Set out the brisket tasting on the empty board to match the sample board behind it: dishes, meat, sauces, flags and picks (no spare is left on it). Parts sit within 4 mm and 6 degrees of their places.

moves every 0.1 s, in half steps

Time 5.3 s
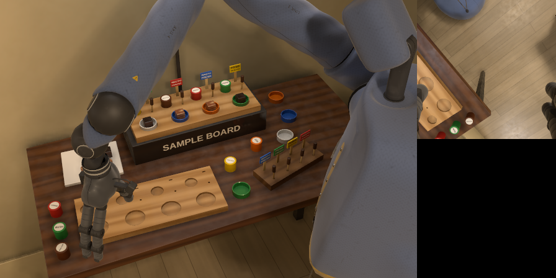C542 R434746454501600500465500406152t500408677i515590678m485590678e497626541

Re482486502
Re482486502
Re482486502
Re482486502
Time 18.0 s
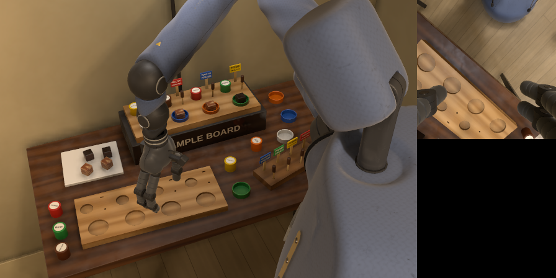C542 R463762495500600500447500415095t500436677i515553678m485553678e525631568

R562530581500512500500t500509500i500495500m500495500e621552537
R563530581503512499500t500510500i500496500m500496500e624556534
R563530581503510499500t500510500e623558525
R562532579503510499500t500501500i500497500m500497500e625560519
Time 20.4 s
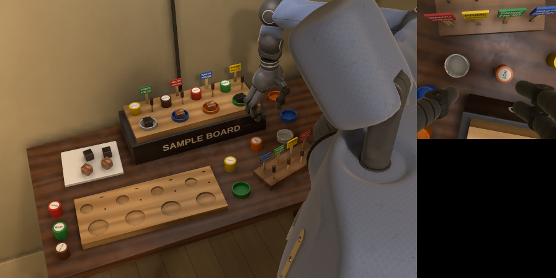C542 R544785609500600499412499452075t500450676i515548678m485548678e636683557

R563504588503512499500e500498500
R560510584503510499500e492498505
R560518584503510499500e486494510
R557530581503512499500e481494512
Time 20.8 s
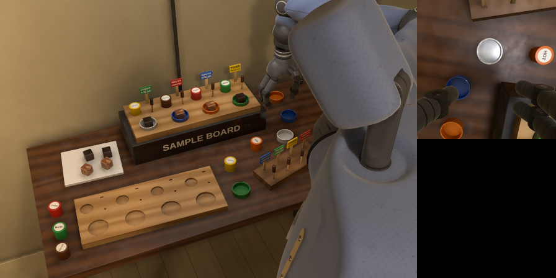C542 R557789628500600499408499460075t500450676i515548678m485548678e636683557

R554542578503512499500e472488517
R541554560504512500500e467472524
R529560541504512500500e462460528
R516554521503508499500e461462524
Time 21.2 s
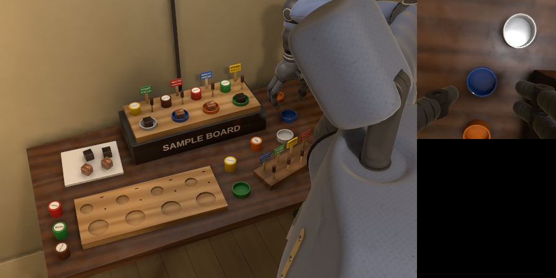C542 R566802641500600499405500468075t500450676i515548678m485548678e631678560

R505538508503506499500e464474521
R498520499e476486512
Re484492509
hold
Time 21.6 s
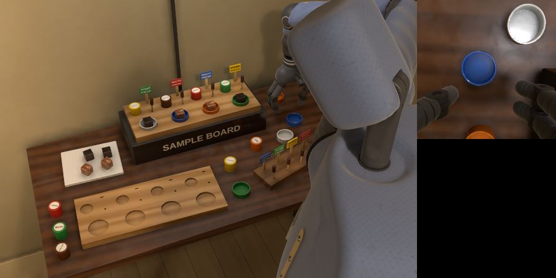C542 R566806641501600500405500470075t500450676i515548678m485548678e627674562

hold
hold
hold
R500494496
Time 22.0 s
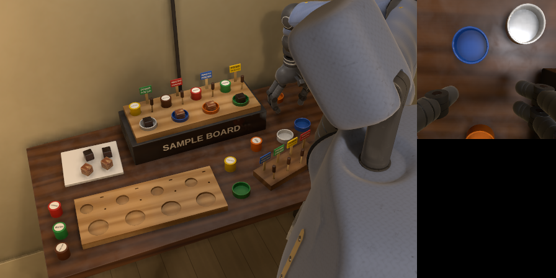C542 R566806641500600500405500470075t500450676i515548678m485548678e627674562

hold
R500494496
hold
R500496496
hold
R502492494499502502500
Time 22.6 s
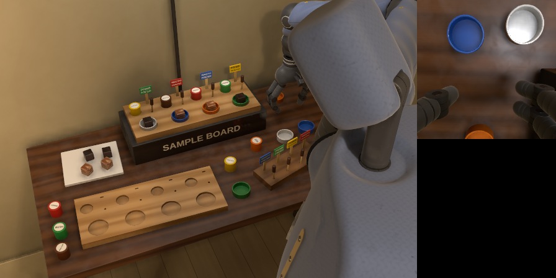C542 R566806641500600500405500470075t500450676i515548678m485548678e628674562

R509484488499510502500
R517478478502518501500
R528482466502526501500e532496482
R538490456500532500500e536492479
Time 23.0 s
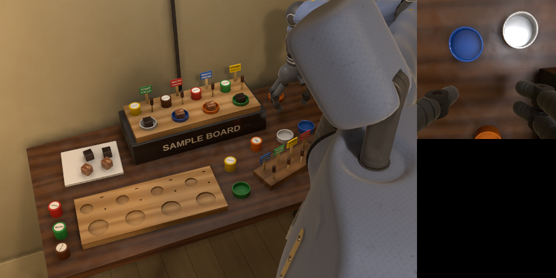C542 R569803637500600501402500482075t500450676i515548678m485548678e634675559

R547498449498536499500
R546502451499536502500
R542506456499534502500
R533510463499530502500
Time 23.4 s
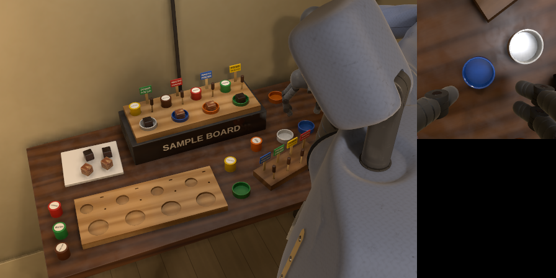C542 R579804628499600501400499508075t500450676i515548678m485548678e646675551

R521512474498524499500
R513510483498518499500
R503504493
R500500496
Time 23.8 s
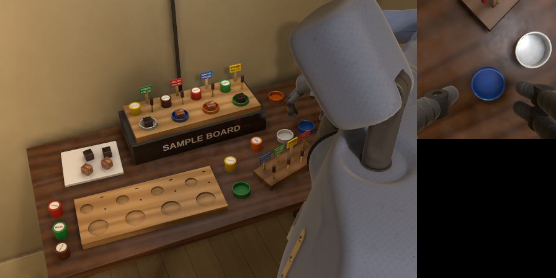C542 R582806624499600500402499522075t500450676i515548678m485548678e649677549

hold
hold
R499510497e489510507
R499526497e483514511
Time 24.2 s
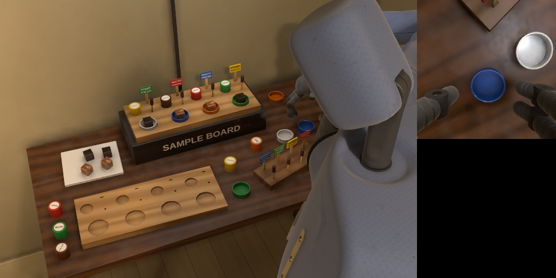C542 R582808624499600500402499521075t500450676i515548678m485548678e649677549

R496536499e477512517
R499538497e477508517
R501532498e480508514
R500522496e483506511
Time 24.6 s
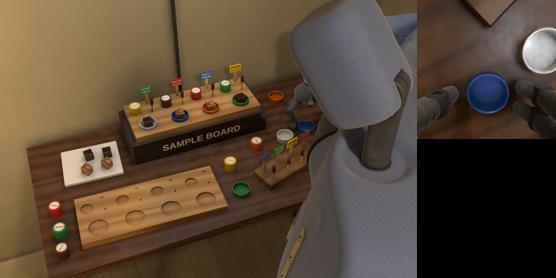C542 R582816624500600500402500521075t500450676i515548678m485548678e646679550

R499512497
hold
hold
Rt500504500i500496500m500496500
Rt500512500i500488500m500488500
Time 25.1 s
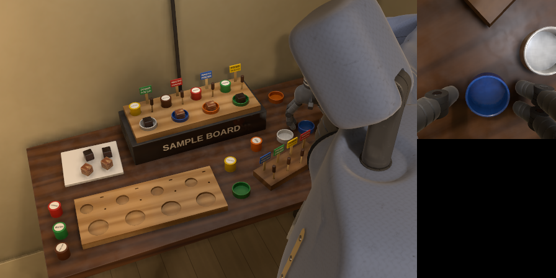C542 R582817624499600500402499521074t500451676i515548678m485548678e645679551

Rt500512500i500488500m500488500
Rt500511500i500489500m500489500
Rt500503500i500498500m500498500
Rt500505499i500497499m500496499
hold
Rt500506499i500495499m500494499
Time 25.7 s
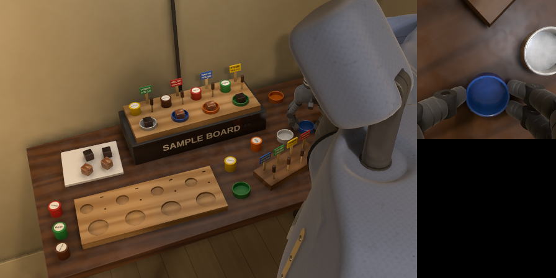C542 R582818624499600500402499521052t500462677i515536678m485537678e645679551

hold
hold
R496476494t500506499
R489454489
R467444473e503496499
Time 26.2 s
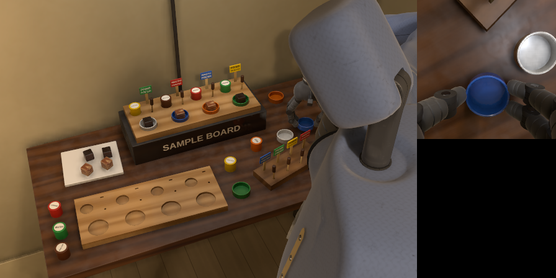C542 R580812623499600500402499521052t500462677i515536678m485537678e647678550

R443444457e497500503
R424454446e488502508
R412468439e473500520
R407482435e467498524
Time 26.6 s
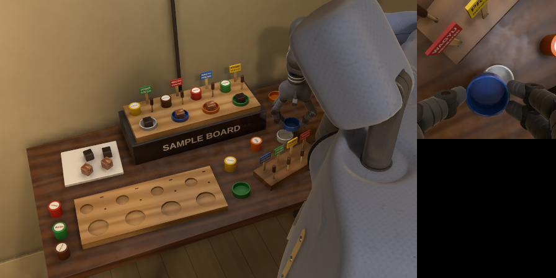C542 R563804611499600501402499521052t500462677i515536678m485537678e647678550

R407490435e459498529
R407494435e454498532
R409496434e449496534
R408496433e444492537
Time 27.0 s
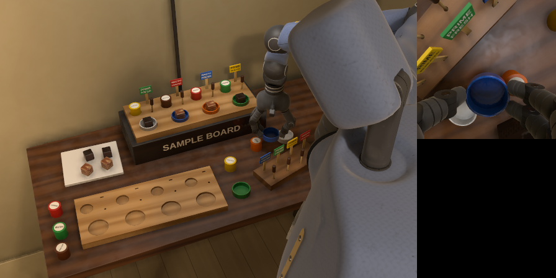C542 R544803597500600501402500521051t500462677i515536678m485537678e638677556

R408496433e437492538
R408496433e430488540
R409498434e428484539
R411498435e421480539
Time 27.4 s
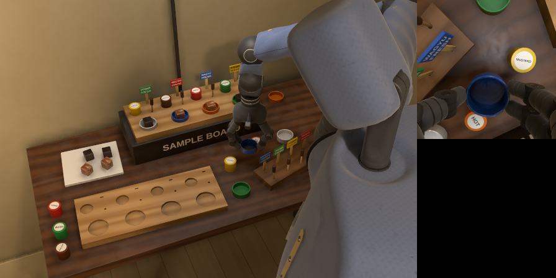C542 R523803583500600501402500521051t500462677i515536678m485537678e624675564

R409498434e415478539
R409498434e405478537
R409496434
R409496434
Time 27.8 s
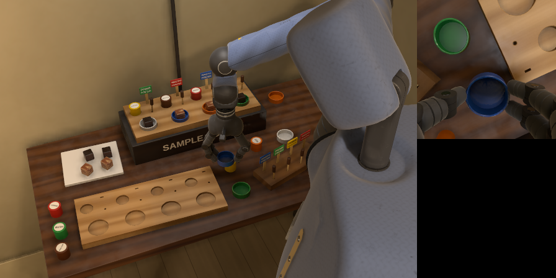C542 R504804569500600501402500521051t500462677i515536678m485537678e603669572

R412498433500500500500
R408496433
R409496434e384476519
R409496434e381478511
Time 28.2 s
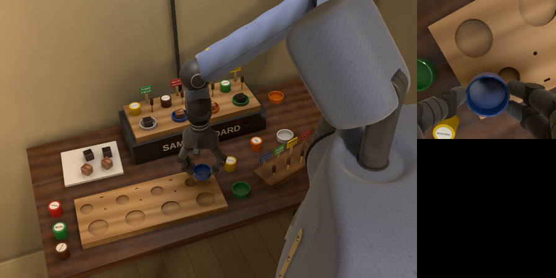C542 R484804554500600501402500521051t500462677i515536678m485537678e578664577

R409498434e380478506
R411498435e382484501
R409496434e384490495
R411496435
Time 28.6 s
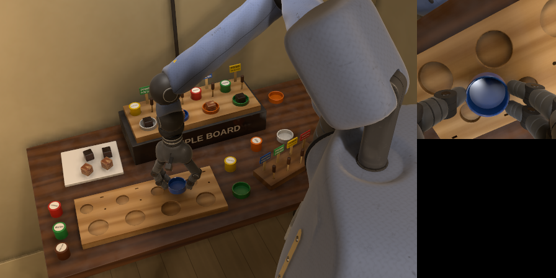C542 R464805540500600501402500521051t500462677i515536678m485537678e550659577

R409496434
R408496433
R412500437
R418502439
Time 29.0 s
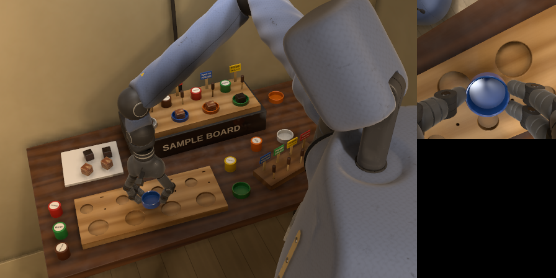C542 R444805526500600501402500522051t500462677i515536678m485537678e526660572

R429504445
R445506458
R463506473
R484504485
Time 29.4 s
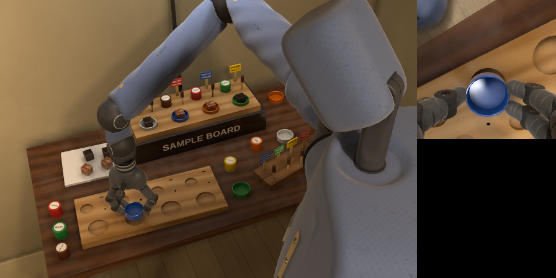C542 R434807518500600500402500521051t500462677i515536678m485537678e511662567

hold
hold
hold
hold
hold
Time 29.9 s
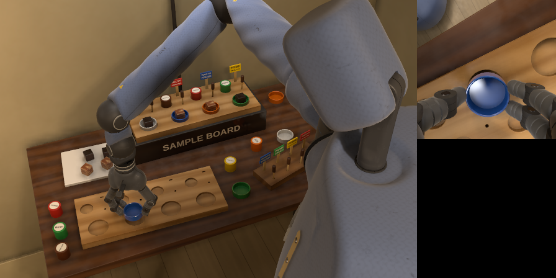C542 R433807518500600500402500521051t500462677i515536678m485537678e511662567

hold
R503496499
hold
hold
hold
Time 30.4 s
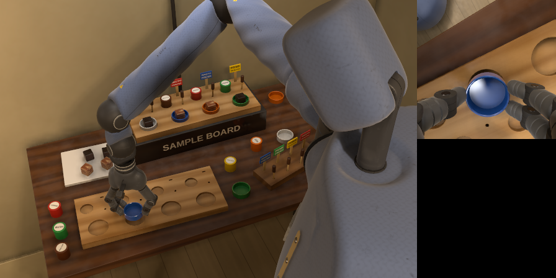C542 R434807518500600500402500521051t500462677i515536678m485537678e511662567

R503508499
R504518500
R504522500
R503520497t500505499i500498500m500497500
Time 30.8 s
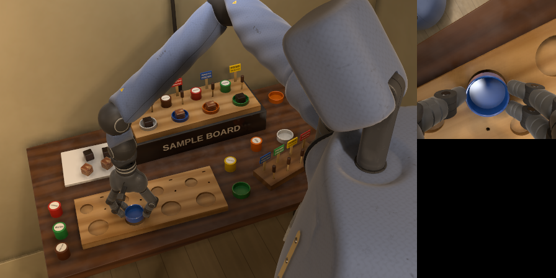C542 R434811519500600500402500521051t500462677i515536678m485537678e511664567

R501510496t500502500i500499500m500499500e519538507
Rt500499500i500501500m500501500
Rt500498500i500502500m500502500
Rt500496500i500503500m500503500
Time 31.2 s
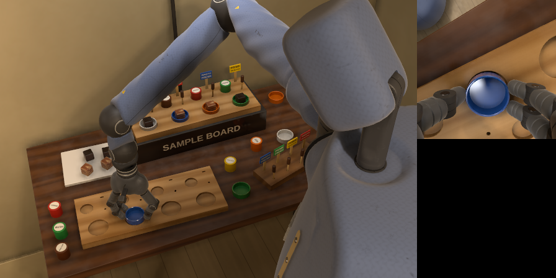C542 R434812519500600500402500521054t500461677i515538678m485538678e513669567

R500498496500500500500t500496500i500504500m500504500
Rt500495500i500505500m500504500
hold
R503496499m500502500
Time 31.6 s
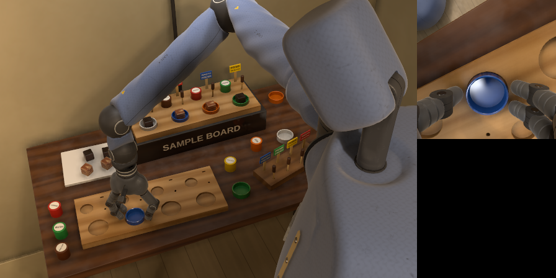C542 R434813519500600500402500521064t500456677i515542678m485542678e512669567

hold
hold
hold
R503476499500498500500t500495500i500506500m500506500
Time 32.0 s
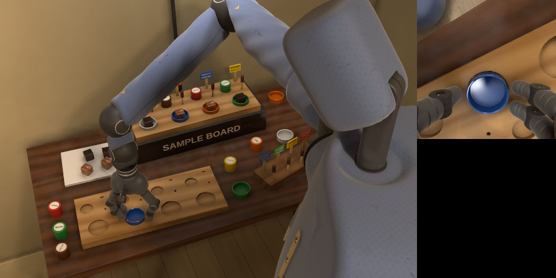C542 R434812519500600500402500521065t500455677i515543678m485543678e513669567

R507456503500496500500
R525450520500496500500
R547458539500494500500t500498500
R566462559500492500500e588480527
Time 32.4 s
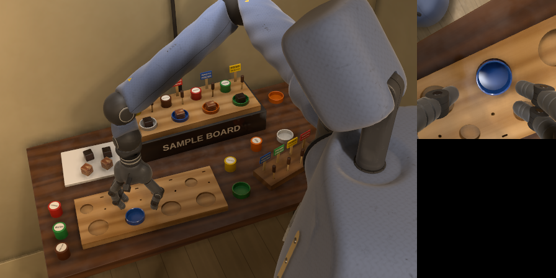C542 R439804524499600500402499518075t500451677i515548678m485548678e522665571

R577466569500492500500e602482523
R578472572500492500500e607492523
R581476573501494498500e609498517
R579476574501494498500e605498511
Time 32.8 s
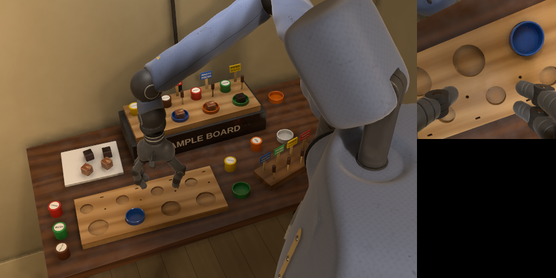C542 R455798540499600500401499512076t500450677i515549678m485549678e545662576

R579478574501492498500e606500508
R581480573501492498500e605506505
R581480573501494498500e605508499
R579480574502494501500e600510495
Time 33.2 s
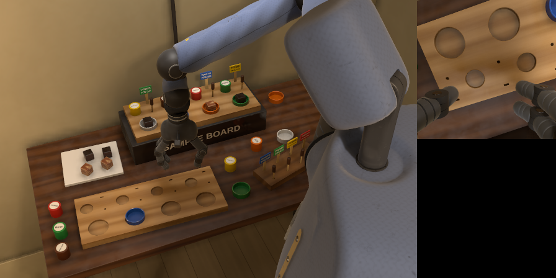C542 R472794557499600499400500507076t500450677i515549678m485549678e569663577

R579480574502492501500e597514492
R579480574501492498500e590512487
R578480576501494498500
R574480577503494499500
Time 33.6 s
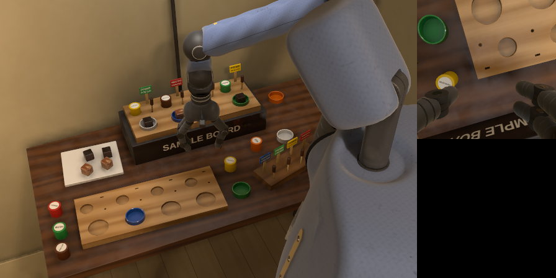C542 R489790574499600499400499501076t500450677i515549678m485549678e591665575

R575480579503494499500
R573480579500492500500
R574480583500492500500e559518479
R569478584503494499500
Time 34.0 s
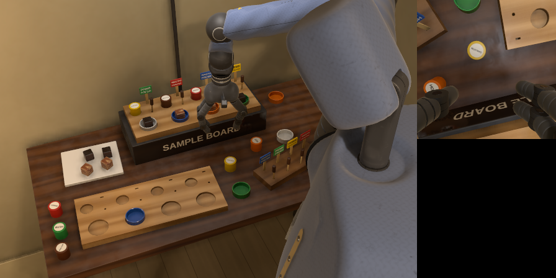C542 R505786592499600499400499495076t500450677i515549678m485549678e607668571

R571478584503494499500
R570480586503492499500
R566480585503492499500
R564478586501494498500e510506495
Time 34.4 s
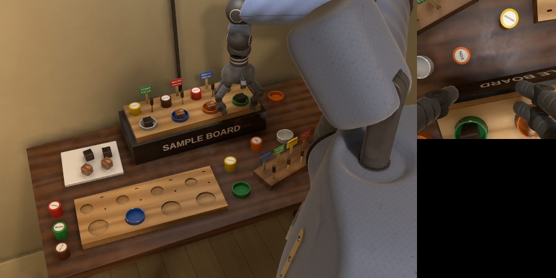C542 R519782612499600499401499490076t500450677i515549678m485549678e616670568

R563478588501494498500
R563478590503492499500
R563480588503492499500
R565480588503494499500
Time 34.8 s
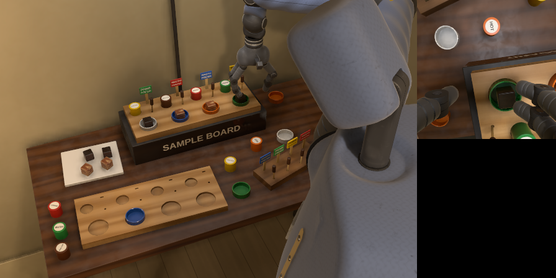C542 R533779632499600499401499484076t500450677i515549678m485549678e617670567

R563482590503494499500e478496509
R563490590503494499500e471496510
R561500589503492499500e458492514
R559518586503492499500
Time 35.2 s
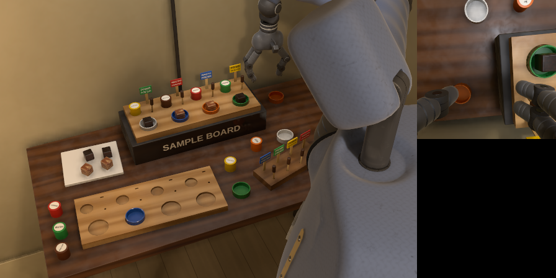C542 R546777652499600498402499479076t500450677i515549678m485549678e613670569

R553536580503494499500
R549562568503494497500
R539578555504492500500
R527584536504492500500
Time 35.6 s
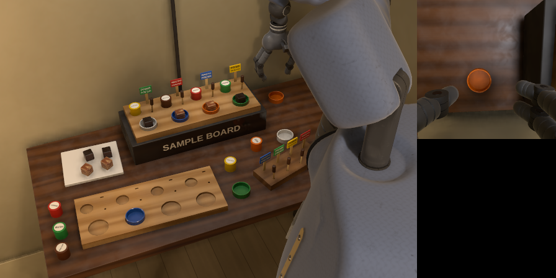C542 R556790668499600498403499474076t500450677i515549678m485549678e600667573

R516580519504494500500
R507564505504494500500
R503546499
R500522496502498501500
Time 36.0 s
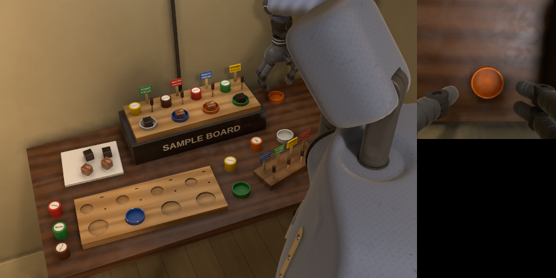C542 R559805671500600499405500470076t500450677i515549678m485549678e591669575

hold
hold
R502496494
R501498496
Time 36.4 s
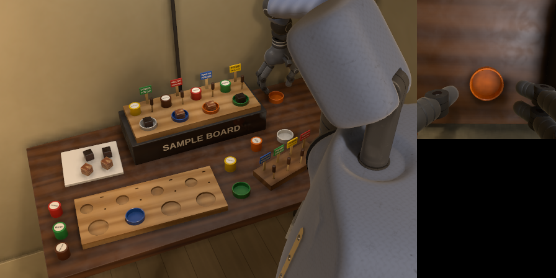C542 R558806671499600500405499469076t500450677i515549678m485549678e591669575

R501510496
R501524496
R502534494
R502536494503500499500
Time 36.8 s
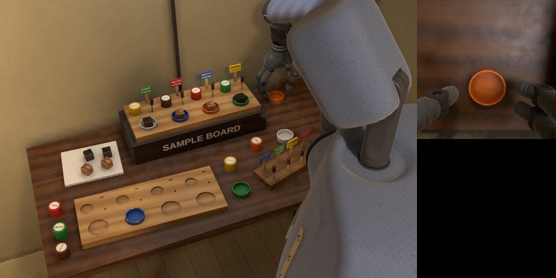C542 R558812671499600499405499469076t500450677i515549678m485549678e587671575

R502530494
R504522495
R502510494
hold
